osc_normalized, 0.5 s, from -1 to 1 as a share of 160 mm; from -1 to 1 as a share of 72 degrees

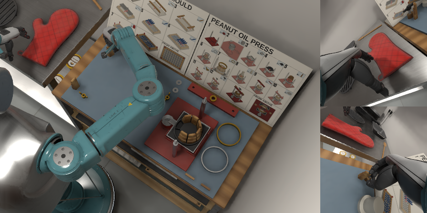R 573 -69 128, -1 2 -100, 60 80 1, 19, tips 15 30 124, 24 64 125, 7 64 125. L 415 281 121, 0 0 -100, -100 0 0, 96, tips 15 12 123, 21 -106 124, 4 -106 125. Base. Camera -57 -578 1387, 34 16 -92, 42 -91 -1

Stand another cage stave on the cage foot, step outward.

[0.082, 0.152, -0.096, -0.002, -0.006, 0.045, 0.61, 0.000, 0.000, 0.000, 0.000, 0.000, 0.000, 0.000, 0.000, 0.000, 0.000, 0.000, 0.000, 0.000, 0.000, 0.000, -1.00, 0.000, 0.000, 0.000, 0.000, 0.000, 0.000, 0.000, 0.000, 0.000, 0.000, 0.000, 0.000]
